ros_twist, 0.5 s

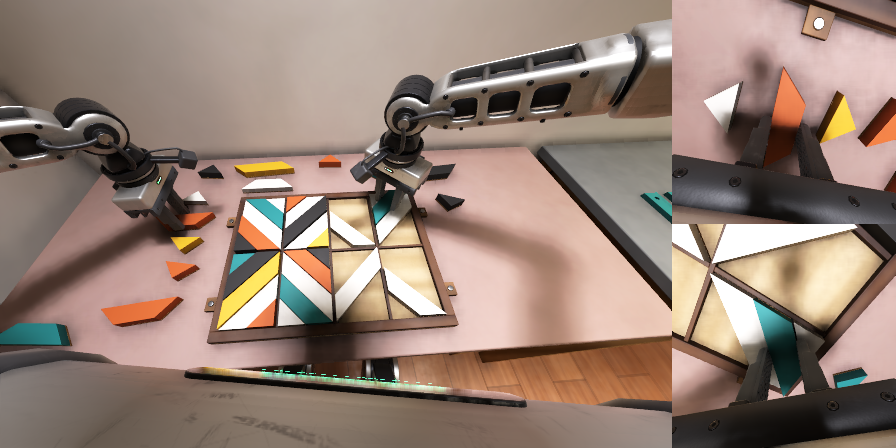R 444 -84 44, 5 -3 -100, 60 80 0, 30. L 375 360 28, 0 0 -100, -99 -17 0, 30. Base. Head 4 55. Camera 112 5 414, 57 4 -82, 7 -100 0

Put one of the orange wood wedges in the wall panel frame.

right_twist: {linear: {x: 0.005, y: -0.002, z: -0.011}, angular: {x: 0.05, y: 0.08, z: 0.00}}
right_gripper: {position: 0.020}
left_twist: {linear: {x: 0.000, y: 0.000, z: 0.000}, angular: {x: 0.00, y: 0.00, z: 0.00}}
left_gripper: {position: 0.020}
cmd_vel: {linear: {x: 0.000, y: 0.000}, angular: {z: 0.000}}
head: {pan: 0.00, tilt: 0.00}
